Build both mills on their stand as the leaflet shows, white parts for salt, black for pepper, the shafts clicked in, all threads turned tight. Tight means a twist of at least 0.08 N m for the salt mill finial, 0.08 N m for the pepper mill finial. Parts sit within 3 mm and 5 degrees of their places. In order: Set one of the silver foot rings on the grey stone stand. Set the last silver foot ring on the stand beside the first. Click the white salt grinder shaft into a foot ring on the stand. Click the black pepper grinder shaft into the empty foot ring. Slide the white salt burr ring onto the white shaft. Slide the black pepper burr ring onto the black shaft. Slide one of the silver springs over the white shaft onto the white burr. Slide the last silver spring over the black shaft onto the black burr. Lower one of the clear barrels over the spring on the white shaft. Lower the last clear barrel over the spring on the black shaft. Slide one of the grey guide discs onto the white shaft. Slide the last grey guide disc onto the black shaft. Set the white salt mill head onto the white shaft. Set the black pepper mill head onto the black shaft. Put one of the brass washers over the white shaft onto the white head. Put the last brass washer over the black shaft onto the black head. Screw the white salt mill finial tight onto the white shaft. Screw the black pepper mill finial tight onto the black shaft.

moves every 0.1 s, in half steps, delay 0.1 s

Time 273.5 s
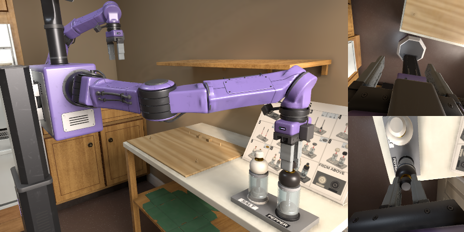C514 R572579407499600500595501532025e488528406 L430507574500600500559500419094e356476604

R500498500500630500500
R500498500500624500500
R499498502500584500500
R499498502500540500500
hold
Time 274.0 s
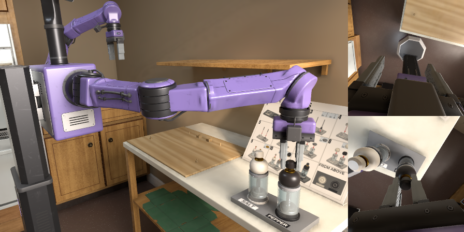C514 R572579407500600500590500456025e488527406 L430507574500600500559500419094e356476604

hold
hold
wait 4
R499496502500454500510
R499496502500408500500
R499498502500376500500
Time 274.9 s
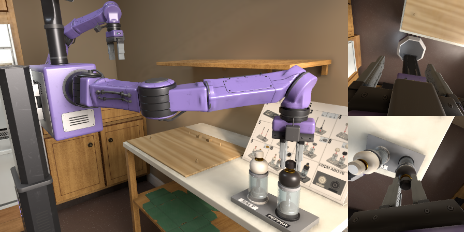C514 R572578407500600500595500470035e488527406 L430507574500600500559500419094e356476604

R497500500500370500500e498508499 Le500500500
R498500499500370500500
R498500499500370500500
R500500500501370498500
R500500500500370500500
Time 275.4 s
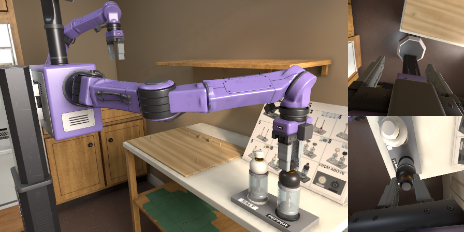C514 R572578407500600500575500566035e488528406 L430507574500600500559500419094e356476604

R500500500500370500500
R500498500500370500500
R500500500500370500500
R500500500500370500500
R500500500500370500500e500508500 Le502500501
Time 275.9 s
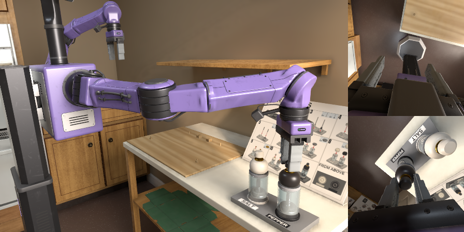C514 R572578407500600500481500598035e488528406 L430507574500600500559500419094e356476604

R500500500500370500500
R500500500500370500500
R500500500500370500500
R500498500501370498500
R500498500501370498500
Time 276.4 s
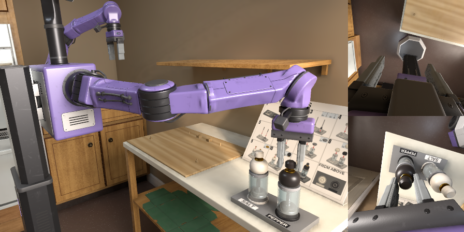C514 R572578407499600500405499533035e488529406 L430507574500600500559500419094e356476604

R500500500500370497500
R500500500498370499500
R500500500500370500500
R500498500500370500500e500506503
R499500502500370500500
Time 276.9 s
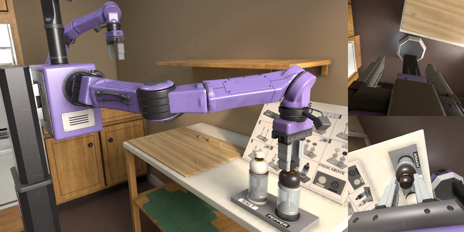C514 R572578407500600500424500435035e488529406 L430507574500600500559500419094e356476604

R499500502500368500500
R498500499500370500500
R500500500501378498500
R500500500501416498500
hold
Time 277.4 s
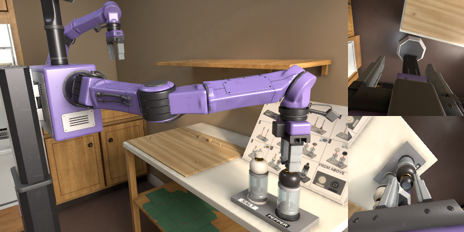C514 R572578407500600500515500401035e488529406 L430507574500600500559500419094e356476604

R500498500500490500500
hold
hold
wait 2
R500502500
hold
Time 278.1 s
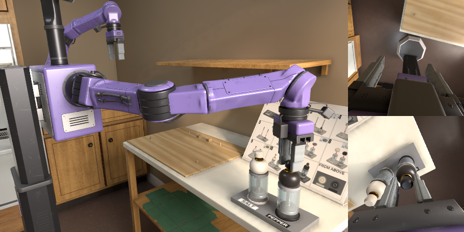C514 R572578407500600500524500403035e488529406 L430507574500600500559500419094e356476604

hold
hold
R500500500500546500484
R500500500500592500500
R500500500500624500500
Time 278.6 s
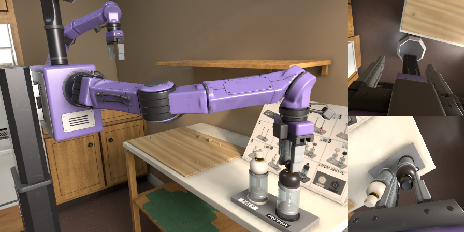C514 R572579406500600500499500400025e488529406 L430507574500600500559500419094e356476604

R499500502500630500500
R499500502500630500500
R500500500500630500500
R499500502500630500500
R499498502500630500500
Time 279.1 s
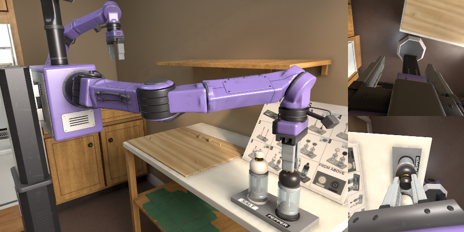C514 R572579406501600500419500441025e488528406 L430507574500600500559500419094e356476604

R499498502502630501500
R499500502502630501500e504506505 Le500500500
R499498502502630501500
R499498502500630500500
R499498502502630501500
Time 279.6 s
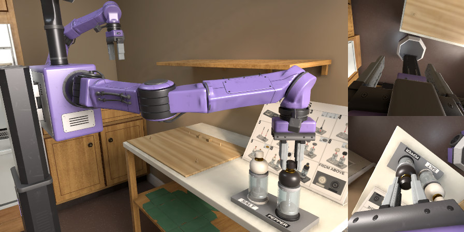C514 R572579406500600500409501540025e488528406 L430507574500600500559500419094e356476604

R499498502502630501500
R499498502502630501500
R499500502502632501500
R499498502502632501500
R499498502502630501500
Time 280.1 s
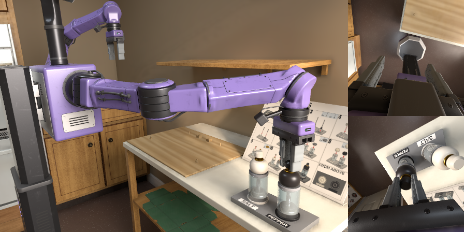C514 R572579406500600500489500599025e488527406 L430507574500600500559500419094e356476604

R499498502502630501500
R499498502500630500500
R499498502500630500500e502502501
R499498502500630500500
R500498500500630500500
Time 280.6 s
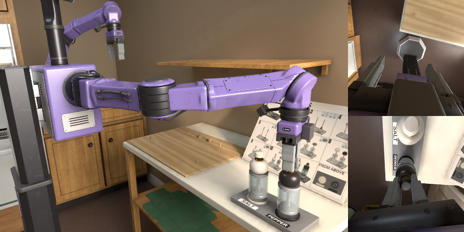C514 R572579406500600500580500560025e488527406 L430507574500600500559500419094e356477604

R500498500500630500500
R499498502500630500500
R499498502500624500500
R499498502500584500500
R500498500500540500500
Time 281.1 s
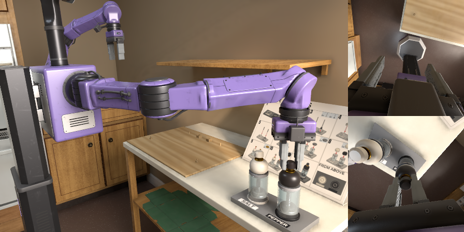C514 R572579406500600500593500464025e488527406 L430507574500600500559500419094e356477604

hold
hold
hold
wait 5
R499496502500454500510
R499496502500408500500
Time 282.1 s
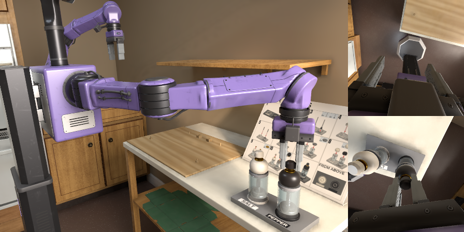C514 R572579406500600500590500456025e488527406 L430507574500600500559500419094e356477604

R499496502500376500500
R500500500500370500500
R500500500500370500500
R500502500500370500500
R500500500500370500500
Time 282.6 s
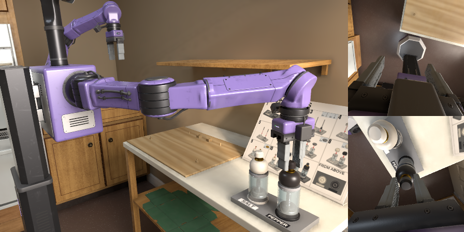C514 R572578407500600500581500558035e488526406 L430507574500600500559500419094e356477604

R498500499500370500500
R500498500500370500500
R500500500500370500500
R500500500500370500500
R500500500500370500500e500508500 Le500500500
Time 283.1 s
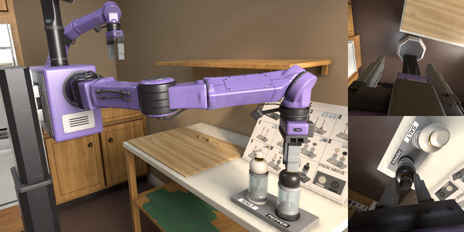C514 R572578406500600500501500600035e488526406 L430507574500600500559500419094e356477604

R500500500500370500500
R498500499500370500500
R500498500500370500500
R500500500500370500500
R500500500500370500500
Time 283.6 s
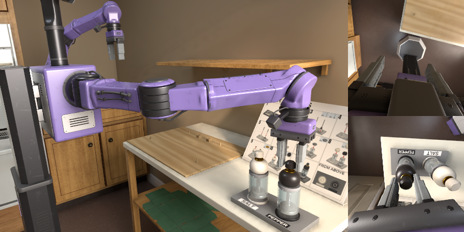C514 R572578406500600500414500552035e488527406 L430507574500600500559500419094e356477604

R500500500501370498500
R500498500501370498500
R500500500500370497500
R500500500498370499500
R500500500498370499500
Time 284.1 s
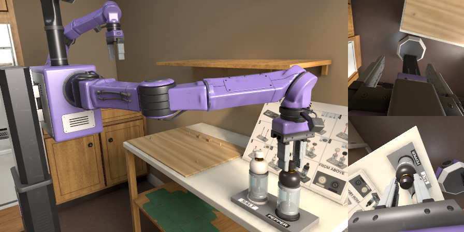C514 R572579406500600500412500452035e488527406 L430507574500600500559500419094e356477604

R500500500500370500500
R500500500500376500500e500506497
R500500500500416500500
R500498500500460500500
R500498500
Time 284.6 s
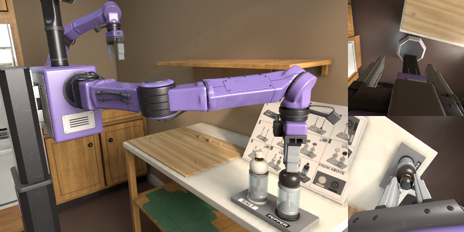C514 R572579406500600500481500402035e488528406 L430507574500600500559500419094e356477604

hold
hold
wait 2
R500502500
hold
hold
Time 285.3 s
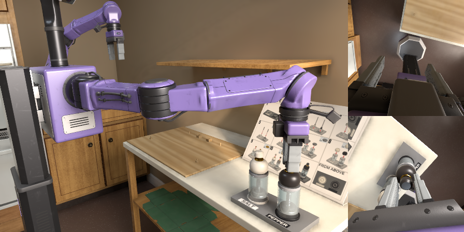C514 R572579406500600500483500402035e488528406 L430507574500600500559500419094e356477604

hold
R499500502500546500484
R497500500500592500500
R498500499500624500500
R500500500500628500500
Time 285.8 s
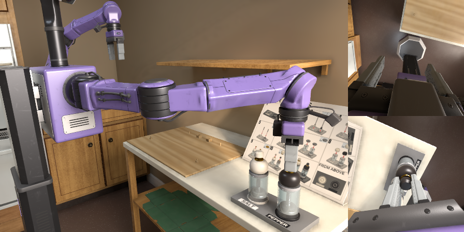C514 R572579406500600500441500419025e488527406 L430507574500600500559500419094e356477604

R499500502500630500500
R499500502500630500500
R499500502500630500500
R499500502502630501500
R499500502502630501500
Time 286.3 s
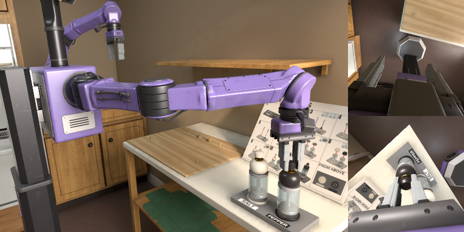C514 R572579406501600500401501510025e488527405 L430507574500600500559500419094e356477604

R499500502502630501500
R499500502500630500500
R499500502502632501500
R500500500502632501500e503504502
R500500500502630501500
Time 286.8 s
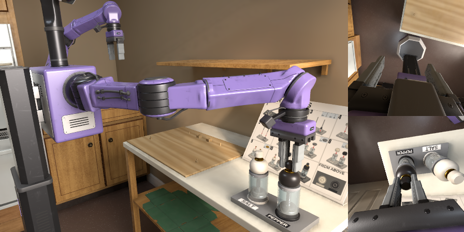C514 R572579406500600500459500591025e488526406 L430507574500600500559500419094e356477604

R499500502502630501500
R499500502500630500500
R499500502500630500500
R500500500502630501500
R500500500502630501500
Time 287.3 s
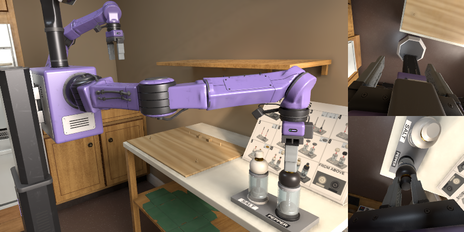C514 R572579406500600500558500582025e488526406 L430507574500600500559500419094e356478603

R499500502500630500500
R499500502500630500500
R500500500500630500500
R500500500500630500500e498506499 Le500498500
R499500502500624500500
